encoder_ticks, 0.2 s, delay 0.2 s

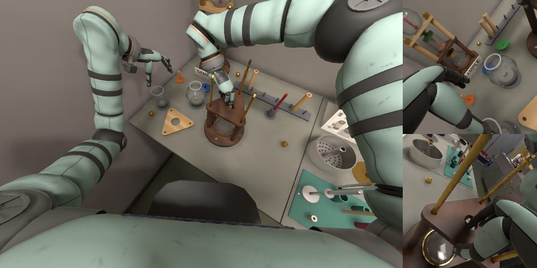R joints 112 22 -104 69 -99 132 -15, 459 -54 947, 4 -12 -99, -87 -50 2, 17, tips 13 19 104, 13 60 105, 5 38 52. L joints 47 20 5 108 95 -140 43, 531 186 972, 0 0 -100, -77 64 0, 81, tips 13 10 103, 18 -89 104, 3 -90 105. Torso joints 219. Base. Head 4 55. Camera 142 6 1320, 43 4 -90, 7 -100 -1
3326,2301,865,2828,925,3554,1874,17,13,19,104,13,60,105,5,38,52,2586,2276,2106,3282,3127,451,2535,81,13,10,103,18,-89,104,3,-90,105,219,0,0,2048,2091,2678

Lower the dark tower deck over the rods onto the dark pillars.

3324,2300,865,2826,924,3552,1874,2,14,29,102,14,49,103,5,38,52,2575,2268,2117,3276,3095,466,2513,81,13,5,104,18,-84,105,3,-84,105,219,0,0,2048,2091,2678
